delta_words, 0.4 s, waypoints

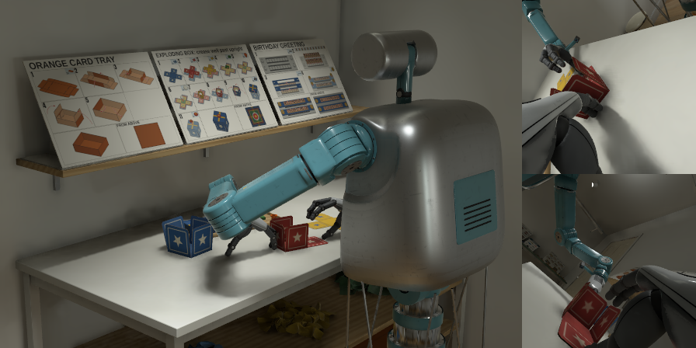R 179 694 2202, -69 59 -42, -50 -81 -30, 69, tips 15 6 124, 21 89 125, 4 90 125. L -23 734 2083, -13 98 13, -85 -4 -53, 96, tips 15 27 114, 21 -121 114, 4 -121 115. Base. Camera 740, 0 24 97, 100 -1 0

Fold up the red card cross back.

R left 11 down 2 near 6 tipaway 0 open 3t500498500i500500500m500500500 L down 4 near 1 tipaway 0t500501500i500500500m500500501 B500500500
